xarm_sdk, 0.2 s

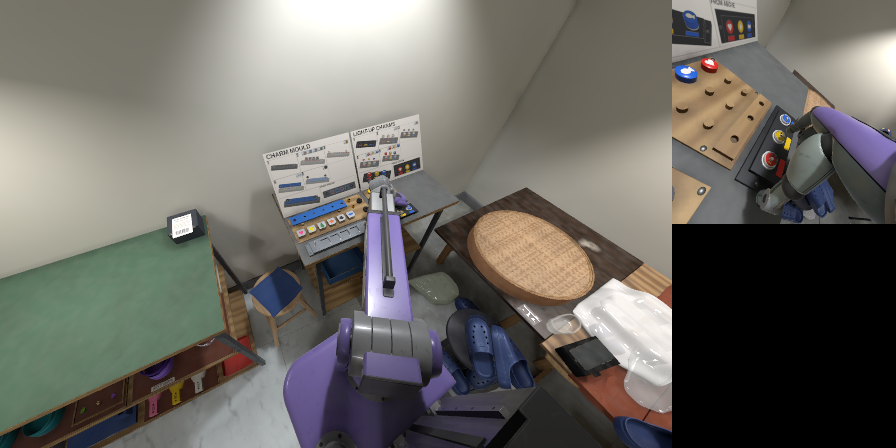R 490 -470 53, -1 -2 -100, -13 -99 2, 59, tips 15 -6 122, 15 100 120, 6 36 86, -9 31 79, -19 32 70. Base. Head -31 50. Camera 21 130 814, 54 -33 -77, -52 -85 0
arm.set_servo_cartesian([490.1, -469.8, 52.8, 178.8, 0.1, -7.7])
arm.set_gripper_position(537)
arm.move_thumb(15.3, -5.8, 122.3)
arm.move_index(15.5, 99.8, 119.7)
arm.move_middle(5.8, 36.2, 86.3)
arm.move_ring(-9.1, 31.1, 78.5)
arm.move_little(-18.6, 32.1, 70.4)
base.move(0.0, 0.0, 0.0)
head.move(-31.5, 50.3)

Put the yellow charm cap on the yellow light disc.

arm.set_servo_cartesian([500.5, -471.3, 56.2, 178.9, -0.9, -9.2])
arm.set_gripper_position(412)
arm.move_thumb(15.3, 5.2, 122.3)
arm.move_index(15.4, 89.8, 122.7)
arm.move_middle(5.8, 36.3, 86.4)
arm.move_ring(-9.2, 31.0, 78.0)
arm.move_little(-17.8, 32.0, 70.0)
